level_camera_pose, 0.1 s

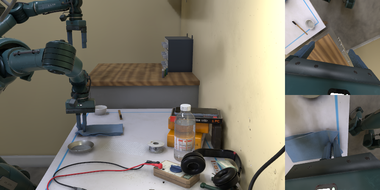R -244 438 1175, 1 100 1, -99 1 -11, 8. L -327 139 1567, 0 100 0, -71 0 70, 110. Camera 456, 0 25 97, 100 1 0
R439609544501600501401501489008 L418535642500600500429500570110

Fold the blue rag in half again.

R439610544500600501401500489005
